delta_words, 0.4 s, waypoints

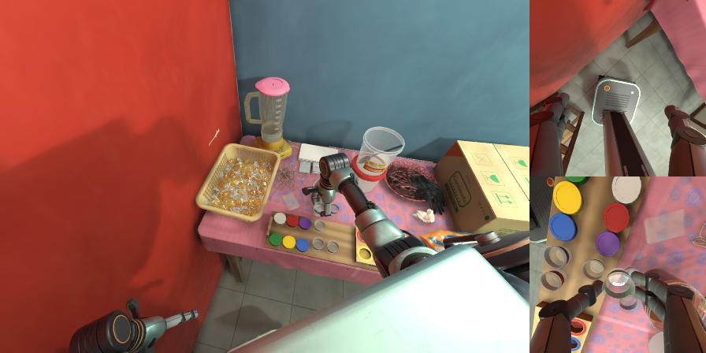R 207 769 459, 0 100 -1, -19 1 98, 36, tips 0 -27 145, 12 26 146, -12 26 146. L -249 733 63, 15 98 12, 83 -19 52, 126, tips 0 75 145, 12 -74 147, -12 -74 147. Base. Camera 863, 0 79 62, 100 0 0

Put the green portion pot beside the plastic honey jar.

R left 37 down 19 away 65 tipaway 1 close 1t500500500i500499500m500499500 L right 0 tipaway 0 B500500500
